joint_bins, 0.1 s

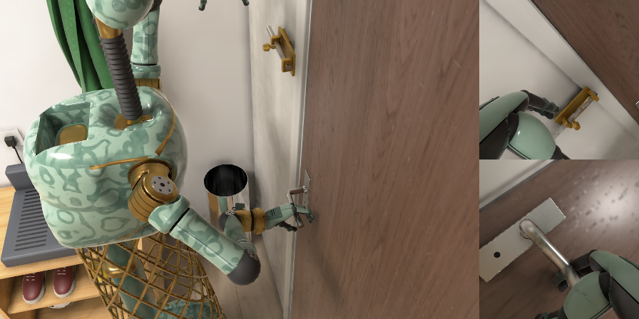R joints 54 36 68 115 -37 93 -70, 417 -112 992, 68 -6 -73, 73 0 68, 39, tips 13 10 105, 18 61 106, 4 62 105. L joints 168 23 78 54 119 116 -146, 292 152 1493, 0 0 -100, -100 0 0, 81, tips 13 10 103, 18 -89 104, 3 -89 105. Torso joints 838. Camera 168 -784 1947, 10 70 -71, 98 -19 -5

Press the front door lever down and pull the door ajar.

127 127 128 122 128 125 133 97 128 129 128 128 127 128 128 127 128 128 128 128 128 128 128 128 255 128 128 128 128 128 128 128 128 128 128
